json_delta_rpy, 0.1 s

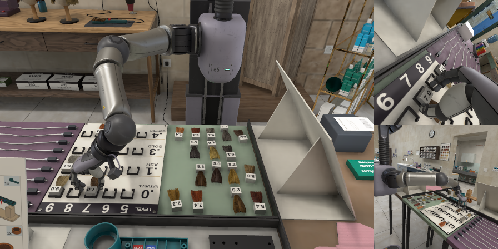R 570 -370 901, -2 0 -100, 1 -100 0, 34, tips 12 16 105, 20 63 105, 5 63 106, -8 34 55. Base. Camera 1037 -125 1433, -82 0 -58, -1 100 1

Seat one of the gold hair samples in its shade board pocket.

{"arm": {"position": {"x": 2.8, "y": 19.4, "z": 6.1}, "rotation": {"roll": 0.0, "pitch": 0.0, "yaw": 1.0}}}
